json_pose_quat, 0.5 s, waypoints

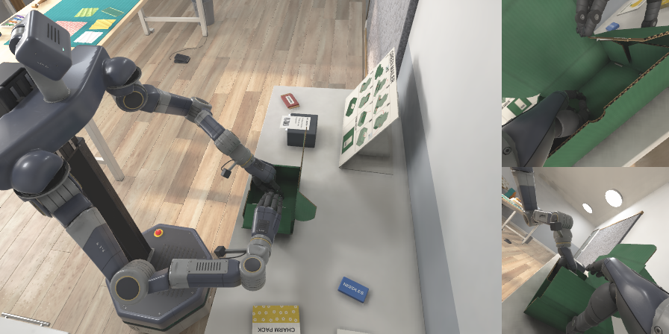R 574 -34 93, 1 68 -73, 1 73 68, 96, tips 15 -13 123, 21 106 124, 4 106 125, -12 107 122, -27 101 104. L 542 121 4, 8 -2 -100, -99 12 -8, 0, tips 32 -78 94, 29 -110 121, 5 -40 64, -10 -38 59, -22 -37 55. Base. Camera 726 -608 973, -20 64 -74, 97 21 -8
{"right": {"position": [0.574, -0.034, 0.093], "rotation": [0.003, 0.006, 0.930, 0.367], "gripper": 0.096, "thumb": [0.015, -0.013, 0.123], "index": [0.021, 0.106, 0.124], "middle": [0.004, 0.106, 0.125], "ring": [-0.012, 0.107, 0.122], "little": [-0.027, 0.101, 0.104]}, "left": {"position": [0.542, 0.121, 0.004], "rotation": [0.022, -0.661, 0.749, -0.036], "gripper": 0.000, "thumb": [0.032, -0.078, 0.094], "index": [0.029, -0.110, 0.121], "middle": [0.005, -0.040, 0.064], "ring": [-0.010, -0.038, 0.059], "little": [-0.022, -0.037, 0.055]}, "base": [0.000, 0.000, 0.000]}

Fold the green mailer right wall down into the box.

{"right": {"position": [0.575, 0.000, 0.093], "rotation": [0.001, 0.010, 0.961, 0.276], "thumb": [0.016, -0.010, 0.123], "ring": [-0.012, 0.107, 0.121], "little": [-0.028, 0.105, 0.102]}, "left": {"position": [0.538, 0.120, -0.013], "rotation": [0.001, -0.658, 0.753, -0.001], "index": [0.030, -0.097, 0.125], "ring": [-0.010, -0.037, 0.059]}}
